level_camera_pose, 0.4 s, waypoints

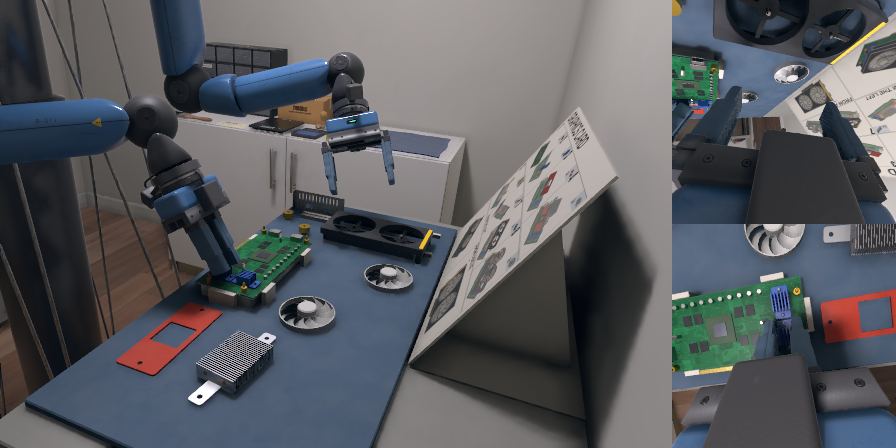R -146 342 612, 47 86 -19, -37 0 -93, 18. L 63 268 798, 18 77 -62, 96 -26 -5, 94. Base. Camera 1253, 2 41 91, 100 -6 0
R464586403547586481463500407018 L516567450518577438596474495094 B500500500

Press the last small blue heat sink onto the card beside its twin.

R463586403547587482463500407033
